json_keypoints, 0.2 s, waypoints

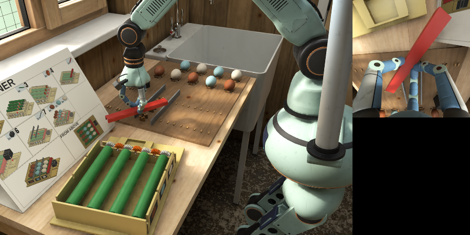R 490 147 80, -1 3 -100, 82 -58 -2, 17, tips 0 -24 146, 4 12 140, -6 12 141. Base. Camera -12 955 650, 34 -77 -55, -91 -41 0
{"arm": {"points": [491.1, 143.4, 199.8, 475.2, 158.0, 80.3, 505.6, 136.6, 79.4], "thumb": [0.0, -23.7, 145.7], "index": [4.0, 12.0, 140.3], "middle": [-6.4, 11.8, 140.8]}, "base": [0.0, 0.0, 0.000]}

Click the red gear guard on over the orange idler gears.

{"arm": {"points": [471.6, 175.1, 203.8, 463.7, 188.3, 84.2, 479.6, 172.9, 83.5], "thumb": [0.0, 6.0, 128.1], "index": [-13.7, -8.2, 123.0], "middle": [12.7, -7.4, 123.0]}}
